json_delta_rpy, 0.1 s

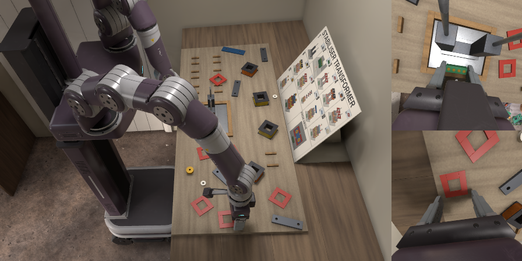R 465 -413 41, -4 0 -100, -9 100 0, 68. L 342 2 52, 45 -4 -89, 1 -100 5, 49. Base. Camera 428 -837 1007, -8 62 -78, 100 1 -9

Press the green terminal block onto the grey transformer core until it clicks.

{"right": {"position": {"x": -0.3, "y": 0.6, "z": -3.3}}, "left": {"position": {"x": 0.6, "y": -0.5, "z": -2.3}, "grip": 0.42}}
